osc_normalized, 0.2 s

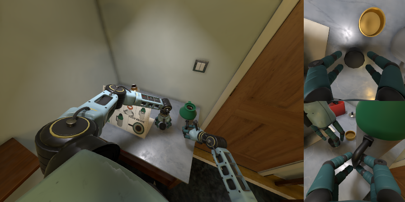R 527 100 112, 31 67 -67, 91 -42 0, 5, tips 18 -11 131, 19 11 132, -19 11 131, -19 -11 131. L 492 261 51, 0 0 -100, 57 -82 0, 57, tips 19 37 131, 19 -36 131, -19 -36 131, -19 36 131. Base. Head 40 45. Camera 117 53 734, 54 45 -71, 64 -76 0

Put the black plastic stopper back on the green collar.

[0.000, 0.000, 0.000, 0.000, 0.000, 0.000, 0.91, 0.000, 0.000, 0.000, 0.000, 0.000, 0.000, 0.000, 0.000, 0.000, 0.000, 0.000, 0.000, 0.002, 0.002, -0.056, 0.000, 0.000, 0.000, 0.20, 0.000, -0.058, 0.000, 0.000, 0.060, 0.000, 0.000, 0.059, 0.000, 0.000, -0.059, 0.000, 0.000, 0.000, 0.000, 0.000, 0.000]
